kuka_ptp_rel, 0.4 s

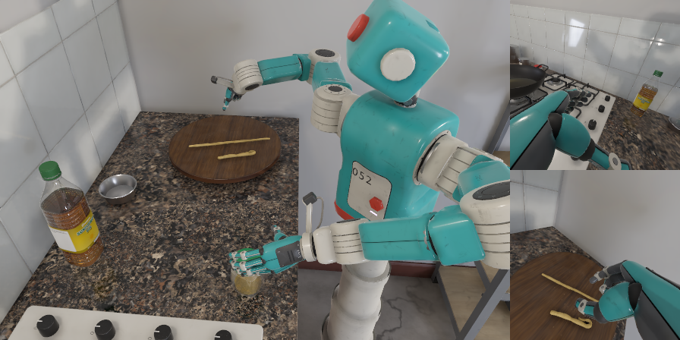R joints 94 139 -88 128 46 -94 124, 72 -487 233, 30 -29 -91, -65 -76 4, 15, tips 10 14 82, 10 48 82, 4 29 49, -6 26 44, -14 25 40. L joints 125 31 -138 126 164 34 25, 344 -34 260, 5 -90 -43, -100 -5 0, 63, tips 10 16 77, 14 -78 77, 3 -79 78, -9 -79 75, -18 -76 62. Torso joints 500. Camera 610 297 748, -50 -61 -62, -77 64 -1

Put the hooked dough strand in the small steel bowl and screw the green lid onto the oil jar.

R: PTP_REL {A1 0.26, A2 2.09, A3 1.61, A4 -1.51, A5 2.33, A6 -0.03, A7 -1.28}
R: GRIP(15.3)
L: PTP_REL {A1 -0.05, A2 -0.06, A3 0.03, A4 -0.14, A5 0.01, A6 -0.09, A7 0.03}
